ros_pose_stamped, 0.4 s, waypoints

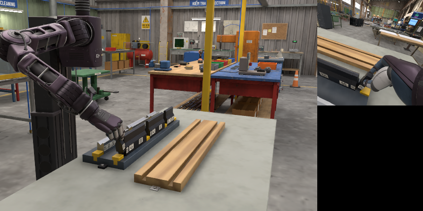R 328 -493 96, 19 43 -88, 94 -33 4, 2, tips 12 28 104, 13 47 106, 5 38 53, -9 36 47, -18 36 43. Base. Camera 542 -1367 404, -10 97 -22, 99 11 2
pose: {position: {x: 0.3277, y: -0.4935, z: 0.0964}, orientation: {x: -0.789, y: -0.564, z: -0.211, w: 0.123}}
gripper: {position: 0.0025}
thumb: {thumb_x: 0.0124, thumb_y: 0.0275, thumb_z: 0.1040}
index: {index_x: 0.0134, index_y: 0.0472, index_z: 0.1056}
middle: {middle_x: 0.0054, middle_y: 0.0381, middle_z: 0.0525}
ring: {ring_x: -0.0087, ring_y: 0.0358, ring_z: 0.0472}
little: {little_x: -0.0184, little_y: 0.0355, little_z: 0.0428}
base: {forward: 0.0000, left: 0.0000, turn_left: 0.000}

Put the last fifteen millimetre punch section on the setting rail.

pose: {position: {x: 0.3301, y: -0.4858, z: 0.0956}, orientation: {x: -0.801, y: -0.574, z: -0.150, w: 0.081}}
gripper: {position: 0.0000}
thumb: {thumb_x: 0.0140, thumb_y: 0.0391, thumb_z: 0.1001}
index: {index_x: 0.0153, index_y: 0.0357, index_z: 0.1006}
middle: {middle_x: 0.0054, middle_y: 0.0381, middle_z: 0.0524}
ring: {ring_x: -0.0080, ring_y: 0.0343, ring_z: 0.0478}
little: {little_x: -0.0179, little_y: 0.0346, little_z: 0.0427}
base: {forward: -0.0002, left: 0.0000, turn_left: 0.000}
